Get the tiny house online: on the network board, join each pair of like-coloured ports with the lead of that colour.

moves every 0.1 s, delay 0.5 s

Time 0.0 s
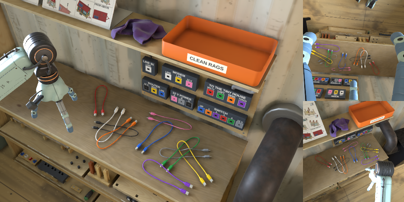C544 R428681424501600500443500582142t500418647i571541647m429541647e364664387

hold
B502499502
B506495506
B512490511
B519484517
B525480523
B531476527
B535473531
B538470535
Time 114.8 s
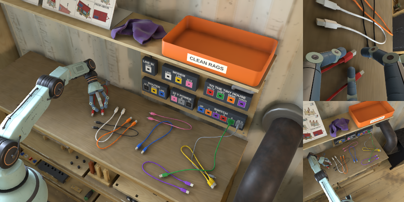C544 R431810562535564432428471436042t500475647i521512647m464514649e381744528

R494508495
R498503498
hold
hold
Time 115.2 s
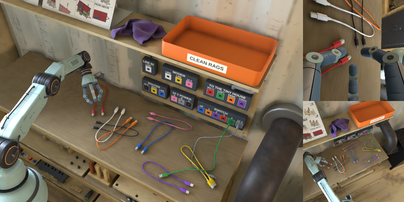C544 R422800565532563429428468439034t500475647i521512647m477513647e377741529

R501505499502503505500
R502510497504505510500
R502511496505506511500
R501511496504506510500
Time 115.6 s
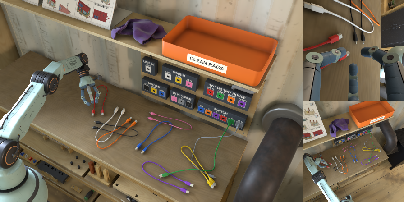C544 R419803563531563428428467440033t500475647i521512647m478512647e376738529

R501515495503504507500
R500518495
R500516496
R500512498
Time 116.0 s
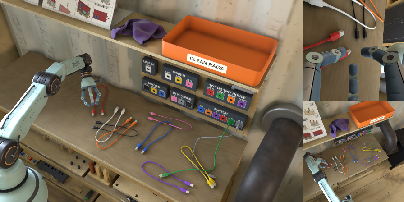C544 R420806562521568430428462442033t500475647i521512647m478512647e378739528

R500510498
R500509499
R500505499
hold
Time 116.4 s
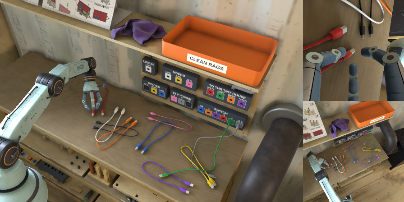C544 R419812560512572431429458444033t500475647i521512647m478512647e382740527

hold
hold
R500501500t500512500i490494500m511494500
R500502499
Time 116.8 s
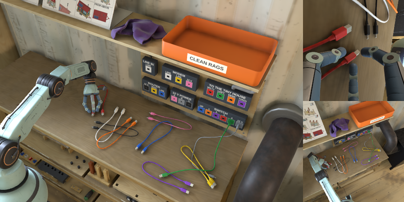C544 R420816560513572431429458444033t500476647i521512647m478512647e382742527

R500503499t500512500i489494500m511494500
R500502500t500501499i497498498m503498498
R500502500t500503497i495497496m507495494
R500502500t500505496i494496495m509493493
Rt500504497i497498497m506495495
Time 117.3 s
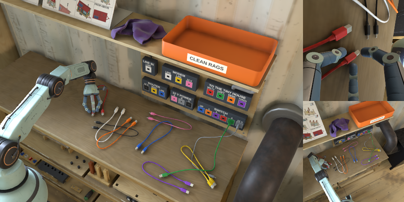C544 R420817560513572431429459444029t500478647i520512647m480511647e382742527

Rt500506498i496497498m507494497
R500498500i495497498m506494497
R500496500
R500496500i495497497m507493496
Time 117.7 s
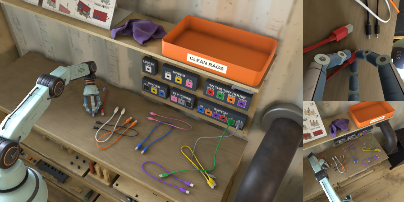C544 R419818560513572431429458444011t500486646i510506645m487508647e382742527

hold
hold
hold
R499491500t500507497i492495495m509491494
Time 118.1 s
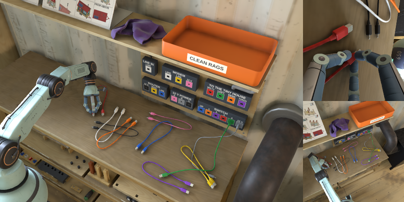C544 R420818560513572431429458444010t500487646i509506644m488508646e382742527

R499479500m510491494
R498467498500497501500t500508496i491495494
R497459495500493502500
R495452492501488503500
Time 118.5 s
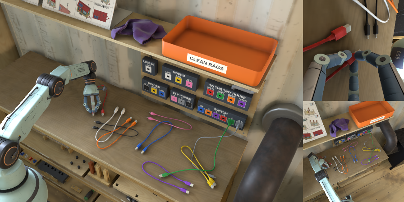C544 R419816560513572431429458444009t500487646i509506645m488508646e382741527

R495448489501484503500
R495446488501480503500
R494446487501478503500
R494448487501477503500i491494494m511490493
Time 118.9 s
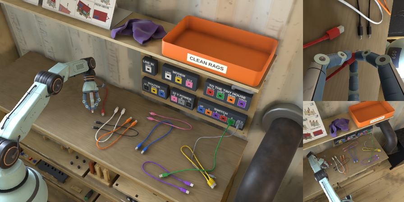C544 R419808559513572432430458442009t500487646i509506645m488507646e381734526

R495448487501475503500t500506497i493495495m509491494
R496451487501475503500t500506498
R495453487501475502500i492495495
R495455487502475500500
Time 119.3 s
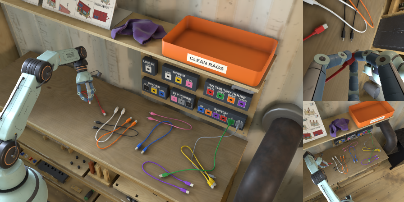C544 R417786555526574438447457427009t500488645i509506644m488508646e375709518

R495455487502475499500t500507497i493496496
R496456487501476499500t500508496m510492494
R496456488501476498500t500509495i491495494m512492493
R496456487501475496500m513491492
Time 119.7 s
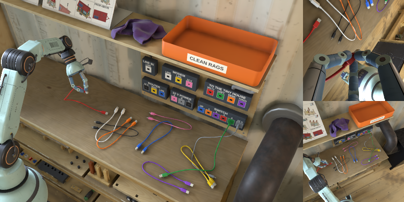C544 R416764550544576452480456412009t500487645i509505644m488507646e367687501

R496456486501476495500i490495494
R495454486502476494500
R496453486502476492500t500509496i490494493
R496451485502477490500m514490492
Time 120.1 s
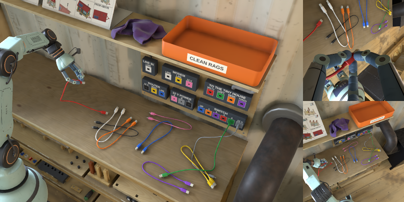C544 R414744544559577474514459410008t500487646i508505644m487506646e360672480

R496450485503479490500t500506498i494496496m510492495
R496450485504481489500
R496451485504484489500t500506497
R496455487504487490500m510493494
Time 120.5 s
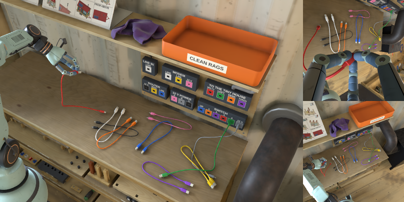C544 R412724539570572500543458420008t500488645i508505644m487507646e354664456

R497461489505490491500t500508496i492496495m512492493
R498469491504494494500t500509496i490495494m513491492
R498476493503497496500t500510495i489494493m515490491
R499486497502498498500
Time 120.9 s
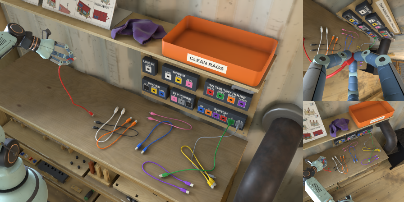C544 R411702533576559527560453435008t500487646i508505644m487506647e350663431

hold
hold
hold
hold
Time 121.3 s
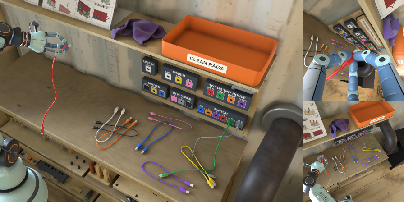C544 R409684528578547542563449441008t500487646i508505644m487506647e349665417

hold
hold
B500498500
B500494500
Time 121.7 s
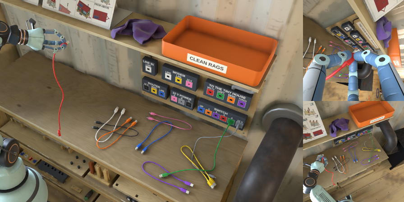C544 R409681527578545544563448442008t500487646i508505644m487506646e348666415

B500491500
B500489500
B501486500
B501483500
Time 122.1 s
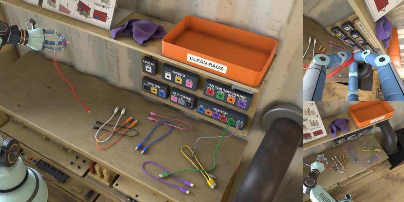C544 R409681527578545544563448442008t500487646i508505644m487506646e348666415

B500481500
B500478500
B501476500
B501474500
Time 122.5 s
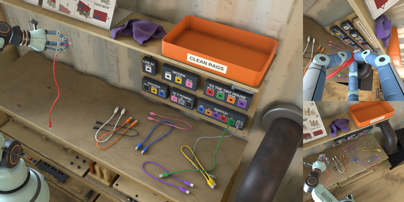C544 R412681526578545544563448442008t500487646i508505644m487506646e351666413

B501472500
B500470500
B500468500
B501466500
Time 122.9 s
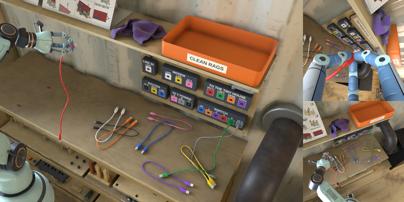C544 R419681521578545544563448442008t500487646i508505644m487506646e359666409

B501465500
B501464500
B501463500
B501462500
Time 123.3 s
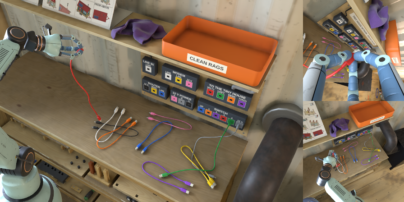C544 R430681516578545544563448442008t500487646i508505644m487506646e369666403

B501461501
B501460501
B501460500
B501461500
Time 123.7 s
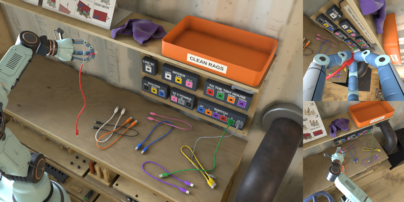C544 R443681508578545544563448442008t500487646i508505644m487506646e383666396

B501461500
B501461500
B501462500
R501500499 B501463500
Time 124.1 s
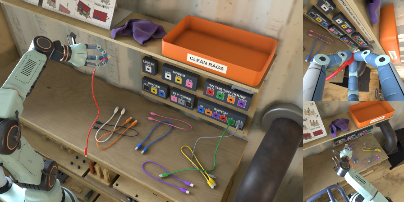C544 R458681500578545544563448442008t500487646i508505644m487506646e397666387

Rt499509496m515490490 B500464500
B500465500
B501466500
B501468500
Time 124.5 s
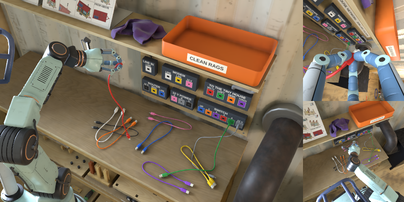C544 R473681491578545544563448442008t500487646i508505644m487506646e412666379

B501470500
B501471500
B501473500
B500476500
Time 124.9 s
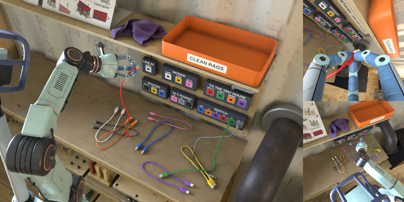C544 R486681483578545544563448442008t500487646i508505644m488506646e426666370

B500479500
B500481500
B501484500
B501486500
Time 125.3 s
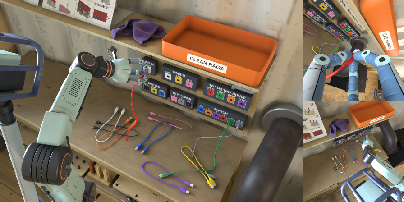C544 R498681476578545544563448442008t500487646i508505644m488506646e438666364

B500489500
B500492500
B500495500
hold
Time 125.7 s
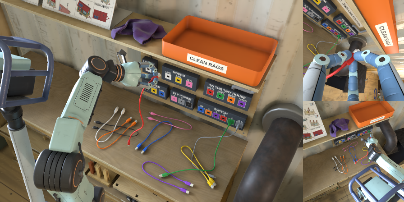C544 R507681471578545544563448442008t500487646i508505644m488506646e446666359

hold
hold
hold
hold
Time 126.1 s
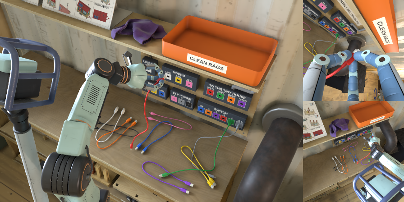C544 R511681469578545544563449442008t500487646i508505644m488506646e451666357

hold
hold
Rt499509495m515490490
R502501501t499509495
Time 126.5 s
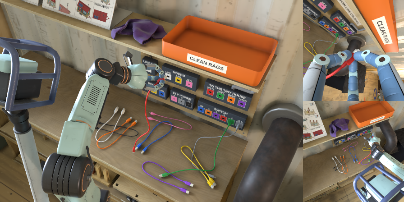C544 R511681469578545544563448442008t500487646i508505644m488506646e451666356

R510503503499500500500t499509496
R516509506498500499500t499509496
R519520507496499497500t499509496
R519532507494499496500t499510495
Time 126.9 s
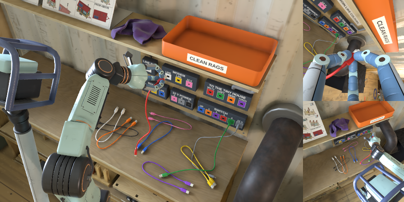C544 R512681469578545544563448442008t500487646i508505644m488506646e451666356

R517544506492499495500t499510495
R516550506490498493500t499510496
R519552507487497492500t499509496
R523551508486497492500t499509496
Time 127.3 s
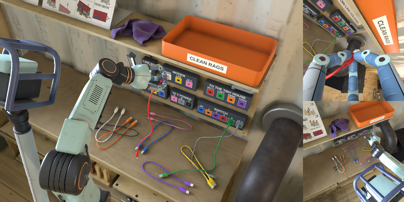C544 R515683470578545543563447442008t500487646i508504644m488506646e449665359

R527550507485498491500t499510495
R530548506485498490500t499510495
R532547505484497490500t499510495
R532546506483497490500t499509496
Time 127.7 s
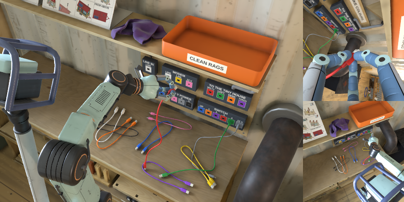C544 R523700473581543540559436451008t500487646i508504644m488506646e448664366

R532545507483497490500t499509496i490493493
R533545509483497489500t499509496
R532545511483497489500t499509496
R530545514484497489500t499510495
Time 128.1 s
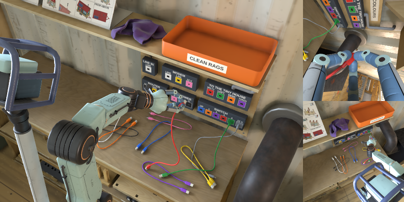C544 R535722476585540533550419469008t500487646i508504644m488506646e452662382

R528546516484497489500t499510495
R526546517484497490500t499510495
R525547517485497491500t499509496
R525547518486497491500t499509496
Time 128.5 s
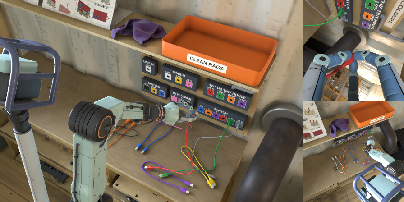C544 R550742479590535528537407494008t500487646i508504644m488506646e462665403

R527545519487498491500t499509496
R530541521488498492500t499510495
R533530523490498493500t499510495
R533518525492498495500t499510495
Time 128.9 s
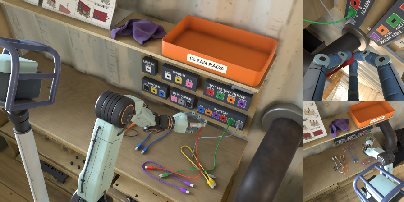C544 R562763486593527524523404519008t500487646i508504644m488506646e476677426

R527507527495499497500t499509496
R519501527498499498500t499509496
R512498523t499509496
R508498518t499510495i490494493
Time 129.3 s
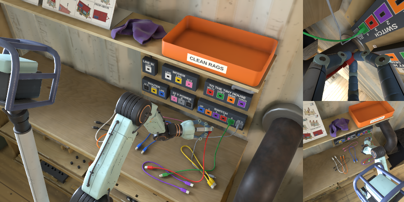C544 R574782494595520522510408538008t500487646i508504644m488506646e489696443

R504498509t499507497i493496495m512491493
Rt499506497i494496496m510492494
R500499500t499506497
Rt499506497
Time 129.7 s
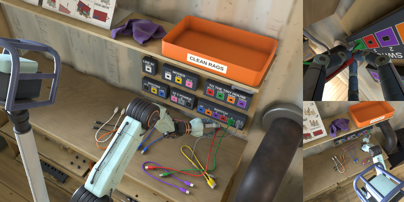C544 R586787505596516522504411546008t500487646i508504644m488506646e496708449

Rt499507497
R500500500499500499500
R500500502498500496500t499506497i495497496m509493494
R500501504498499494500t499506498i496497497m508493495
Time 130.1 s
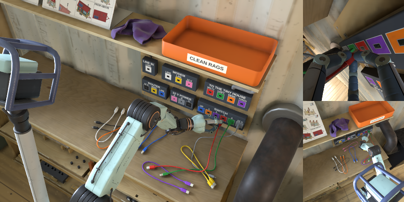C544 R588787510596516523504411546008t500487646i508504644m488506646e496711450

R500502505498499493500t499505498i496498497
R500502505498499492500t499505498
R500501503498499495500t499505497
R501500501t499505498i496498498
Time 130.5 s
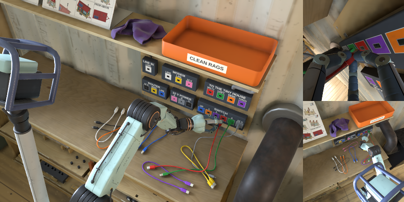C544 R588787510596515523503411546008t500487646i508504644m488506646e496711450

R502499500
Rt499506498
R502499501
R502499501
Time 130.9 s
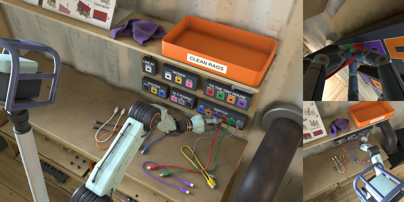C544 R588787512597506523494413549009t500487646i508504644m487506646e497716453

R502500501t499506497i496497497
R502500501t499506497i495497497
R502499501t499506497m509493495
R502499501t499507497m509493494
